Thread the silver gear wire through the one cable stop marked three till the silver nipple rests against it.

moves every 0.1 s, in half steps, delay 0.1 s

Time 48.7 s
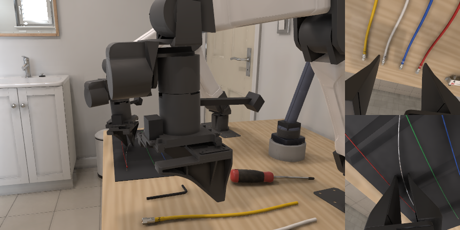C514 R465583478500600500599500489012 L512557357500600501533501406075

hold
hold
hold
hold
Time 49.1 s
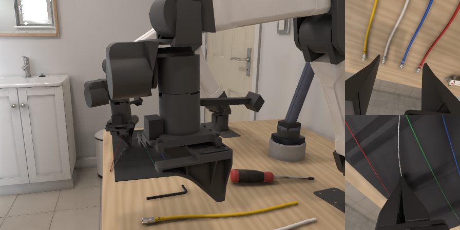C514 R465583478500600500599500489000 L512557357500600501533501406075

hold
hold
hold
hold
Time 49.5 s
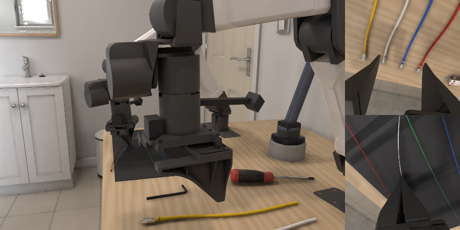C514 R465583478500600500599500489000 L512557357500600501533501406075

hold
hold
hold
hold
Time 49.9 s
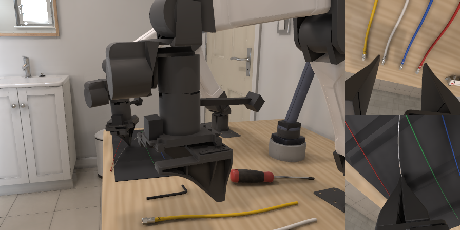C514 R465583478500600500599500489000 L512557357500600501533501406075

hold
hold
hold
hold
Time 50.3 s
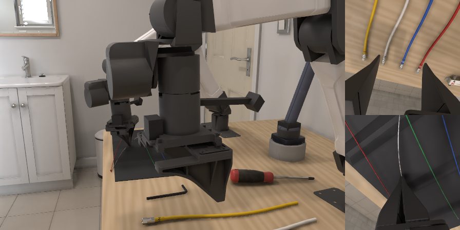C514 R465583478500600500599500489000 L512557357500600501533501406075

hold
hold
hold
hold
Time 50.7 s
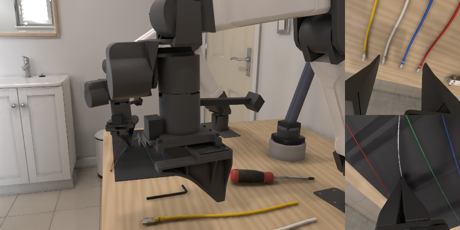C514 R465583478500600500599500489000 L512557357500600501533501406075

hold
hold
hold
hold
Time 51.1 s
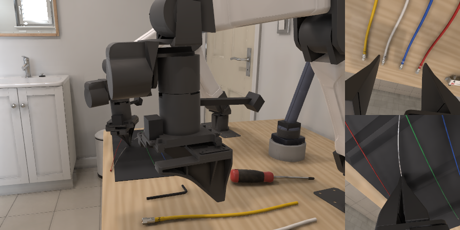C514 R465583478500600500599500489000 L512557357500600501533501406075

hold
hold
R502506508502496500500
R501502516500490500500
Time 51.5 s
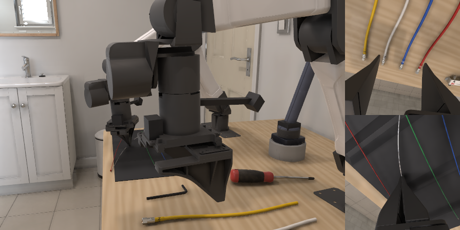C514 R465584478500600500599500489000 L512557357500600501533501406075

R501498524500486500500
R503498530500482500500
R503500538502482500500
R503500540502482500500
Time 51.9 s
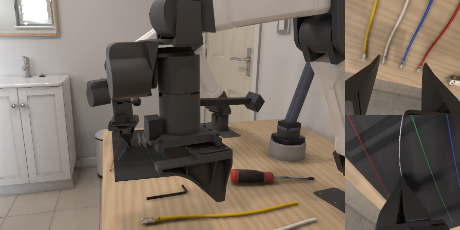C514 R464583480499600498600501498000 L512557357500600501533501406075

R503500538504486500500
R505500532504490498500
R505500524
hold
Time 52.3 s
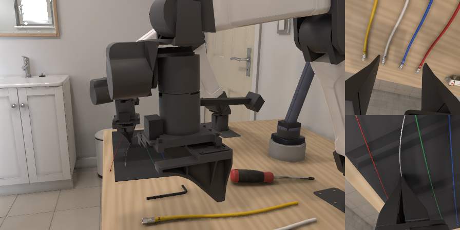C514 R465583484499600498600501506000 L512557357500600501533501406075

R503500516504500500500
hold
hold
hold
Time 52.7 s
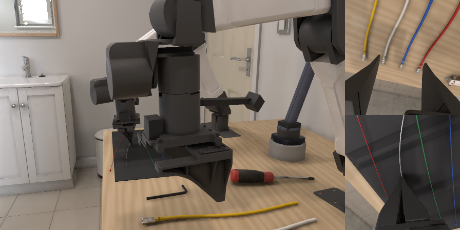C514 R464583484499600498600501507000 L512557357500600501533501406075

hold
hold
hold
hold
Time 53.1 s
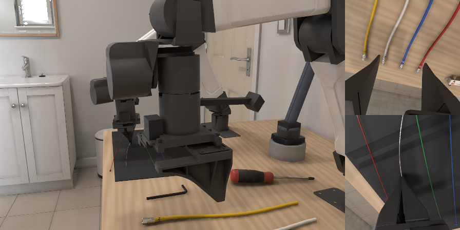C514 R464583484499600498600501507000 L512557357500600501533501406075

hold
hold
hold
hold
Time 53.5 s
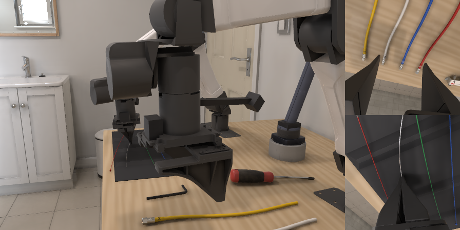C514 R464583484499600498600501507000 L512557357500600501533501406075

hold
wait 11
R503500518504496498500
R503502520504490498500
R505502526504484498500
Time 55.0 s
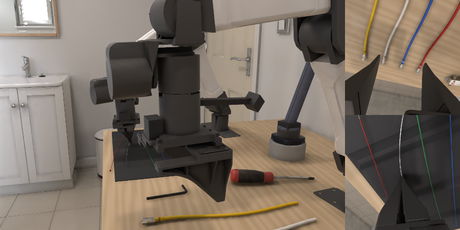C514 R464583484499600498600501509000 L512557357500600501533501406075

R505502532506482496500
R503502536508484496500
R503502534508488496500
R503502530508492498500
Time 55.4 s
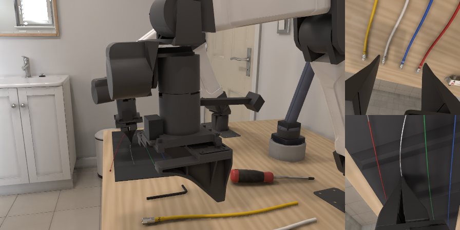C514 R464583487500600499598500519000 L512557357500600501533501406075

R505502526506496498520
R505502522506500498500
hold
hold
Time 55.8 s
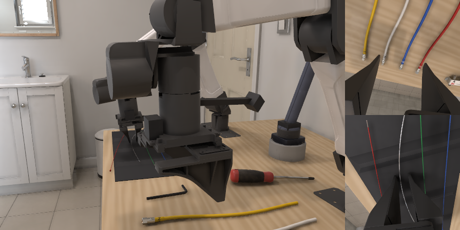C514 R465583488502600499598498521020 L512557357500600501533501406075

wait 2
R494486512
R494470504504502504500
R493454486
R495446460504502508500
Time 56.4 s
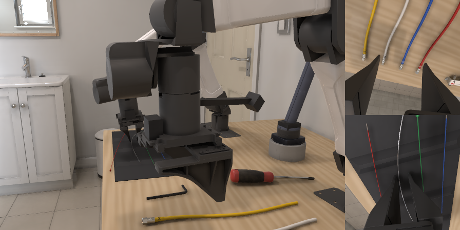C514 R466581488503600501598496520020 L512557357500600501533501406075

R499456426504500508500
R512476395506498506500
R520494381506498502500
R524502381508498500500
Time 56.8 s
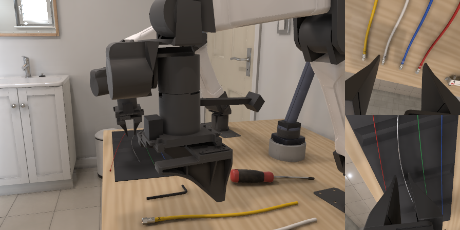C514 R467575473499600503598500520020 L512557357500600501533501406075

R524502389
R522500401506498502500
R517498423506500502500
R512500450
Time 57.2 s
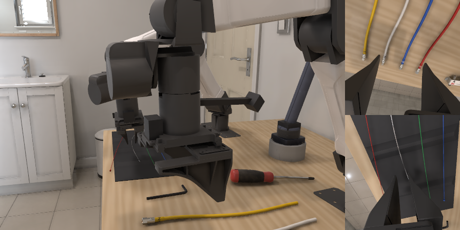C514 R470575456498600505598501521020 L512557357500600501533501406075

R509502472
hold
hold
hold
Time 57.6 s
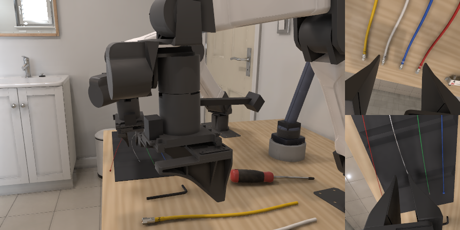C514 R471574452498600506598500521020 L512557357500600501533501406075

R506514494500492498500
R512524492496484498500
R518540489494478496500
R522544493492478496500
R516540493492484498500
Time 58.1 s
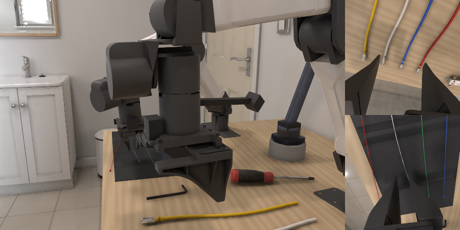C514 R473580451500600504596499529020 L512557357500600501533501406075

R510532494494490498500
R500500500500500500500 L500500500
hold
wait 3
R500498498500500500480
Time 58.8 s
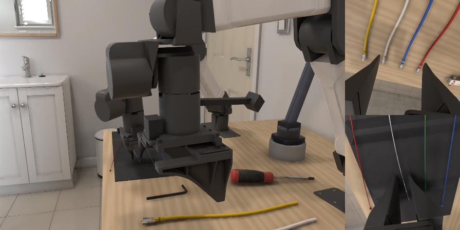C514 R474583451501600504595498532020 L512557357500600501533501406075

hold
hold
hold
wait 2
R500486498
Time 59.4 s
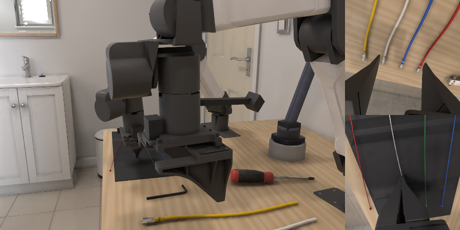C514 R474583451501600504595498532000 L512557357500600501533501406075

R500470498498500500500
R498446500496500502500
R498420504
R495390522490500506500
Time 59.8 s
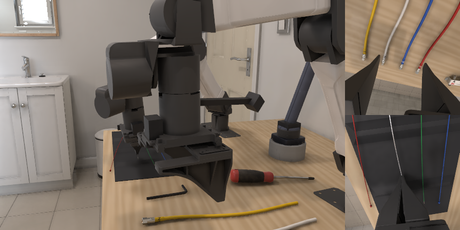C514 R474578452501600505595497532000 L512557357500600501533501406075

R492366542482500511500
R484346557477502515500
R482342565475502519500
R487352575477510521500
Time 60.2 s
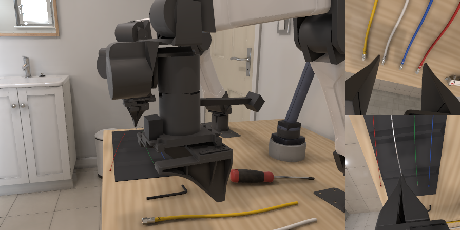C514 R472557458494600495595507531000 L512557357500600501533501406075

R487360579475518525500
R487356577469524529500
R491350572463528533500
R506356554459532530500
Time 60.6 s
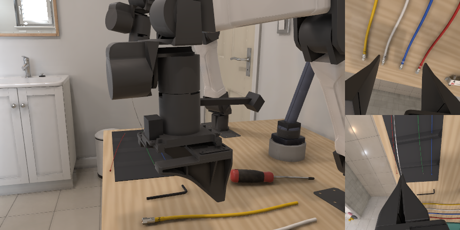C514 R468531472475595480595528516000 L512557357500600501533501406075

R525364531453534522500
R544376506446538514500
R560386490442538506500
R565394480440542504500
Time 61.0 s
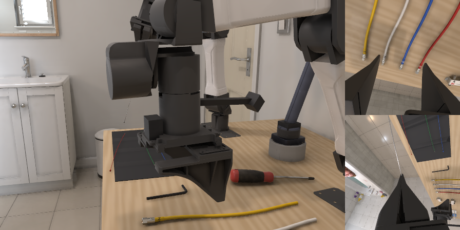C514 R474511475460584462592537486000 L512557357500600501533501406075

R573402467440540502500 L500500502
R593422458444536490500 L502500510502504502500
R612446458449530472500 L507502522502510506500
R621472459452528460500 L512502542504520510500
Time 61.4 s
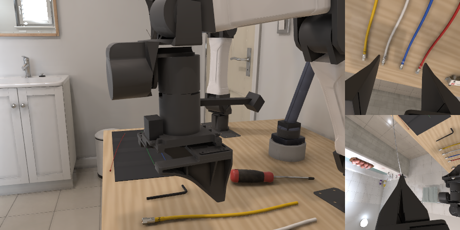C514 R486499469454573449587526459000 L512557358500600501532501405075

R621496467460528453500 L516496561505528516500
R610516492468532449500 L521492583507538524500
R595534514478534445500 L528494599509546528500
R581548531484538443500 L534496611511552532500
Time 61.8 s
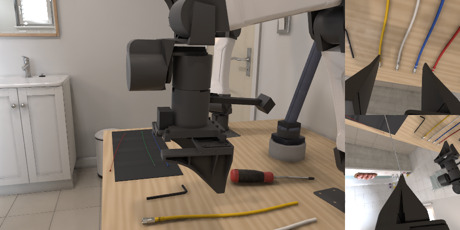C514 R505499465463571441580492441000 L515557368492600505516507401075

R577562535492536442500 L536500615511554532500
R576580541500536440500 L538502617511554532500
R576596543506534440500 L540502617513556530500
R574606543510534440500 L540502617513556530500
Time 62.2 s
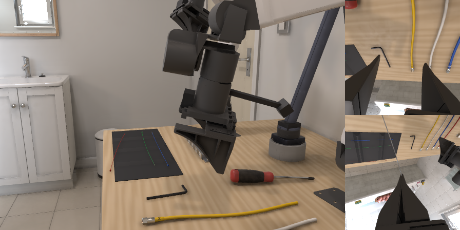C514 R519512471478580444554462425000 L522557390476595518479514403075

R572608539510532440500 L536502617511554532500
R561616534506528446500 L535504621511552530500
R555626528502522454500 L535506627511550530500
R545640520499512464500 L535510637509548528500
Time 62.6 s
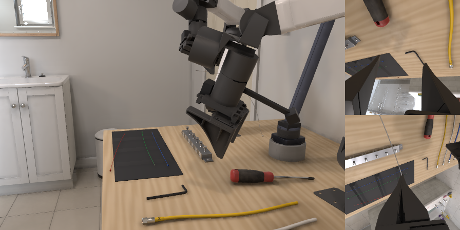C514 R530531477496586450527452416000 L528558410468589533449513415075

R539650515495504474500 L535514645509546526500
R528656509491500478500 L536520647509544524500
R522654509491498480500 L535524643509542522500
R516636505493498484500 L533524637507540522500
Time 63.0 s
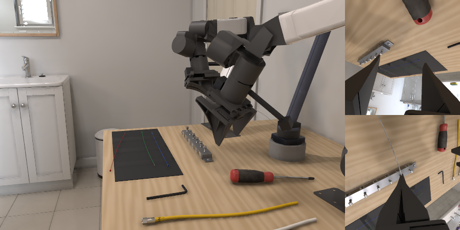C514 R536557479508584447518446418000 L533560435466582547427508432075

R514612501498498490500 L531526625507538520500
R510584498 L524520609505534518500
R506566500500500496500 L519512591505528516500
R506548500 L512508566502520512500
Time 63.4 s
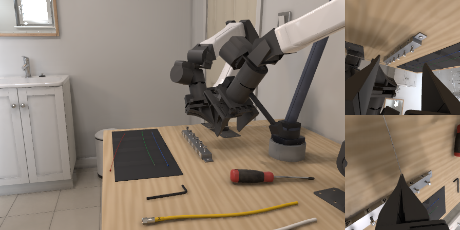C514 R537572480511583446517445418000 L537563454468576557414502449075

R508532500 L506502546502512508500
R506518498 L501498530
L497494518502504504500
R504506500
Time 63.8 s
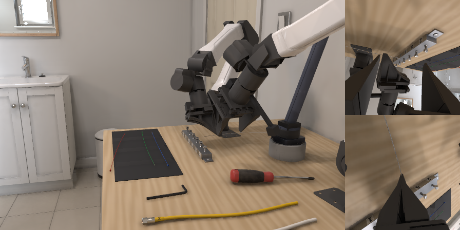C514 R537576479511583446517445418000 L539564459469575559412500453075

hold
hold
hold
R494502496498492504500
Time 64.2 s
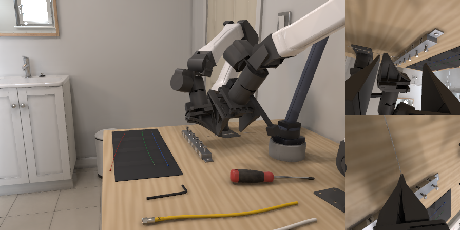C514 R537576479511583446517445418000 L539564459469575559411500454075

R486500493494484510500
R482498491495478514500
R480494489493478514500
R481494487492482512500
